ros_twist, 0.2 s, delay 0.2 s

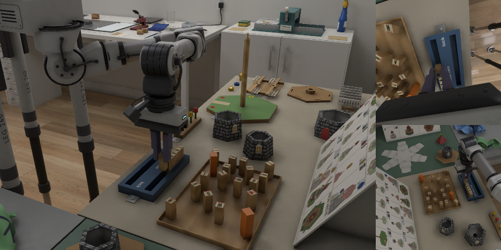R 607 -95 74, 0 0 -100, -100 -4 0, 15. Camera 987 -705 495, -41 80 -43, 89 46 0

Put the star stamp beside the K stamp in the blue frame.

twist: {linear: {x: 0.000, y: 0.004, z: -0.006}, angular: {x: 0.00, y: 0.00, z: 0.00}}
gripper: {position: 0.000}
